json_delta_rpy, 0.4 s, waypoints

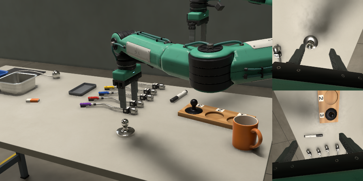R 607 -13 286, 0 0 -100, 0 100 0, 110. L 715 359 151, 0 0 -100, 0 100 0, 64. Camera 141 1229 594, 49 -79 -36, -86 -51 -5

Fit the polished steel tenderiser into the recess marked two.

{"right": {"position": {"x": -0.2, "y": -0.2, "z": -0.2}, "rotation": {"roll": 0.1, "pitch": 0.0, "yaw": 0.0}}, "left": {"position": {"x": 41.4, "y": -25.1, "z": -78.7}, "rotation": {"roll": 0.5, "pitch": -1.1, "yaw": 0.0}}}
